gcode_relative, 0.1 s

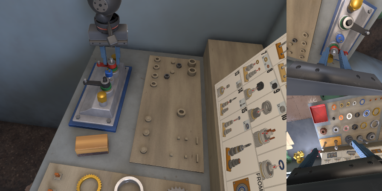R 633 -105 400, 0 0 -100, 0 100 0, 110. L 582 670 121, 0 0 -100, -100 -9 0, 31. Base. Camera 710 112 601, -2 65 -76, 100 6 2

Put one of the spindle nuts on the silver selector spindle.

T1 G91 G1 X0.3 Y0.3 Z-0.2
T2 G91 G1 X0.8 Y0.2 Z11.6 A0.0 B0.0 C0.0 S30.7
